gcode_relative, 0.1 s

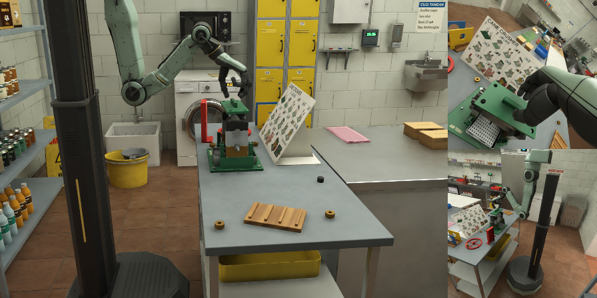R 492 -35 1140, 0 -1 -100, 100 9 0, 34, tips 20 29 148, 31 82 150, 8 82 150, -13 48 80. Base. Camera 351 -1577 1460, 6 94 -33, 100 -7 0

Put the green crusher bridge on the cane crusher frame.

G91 G1 X0.2 Y0.1 Z-7.6 A0.0 B0.0 C0.0 S34.1
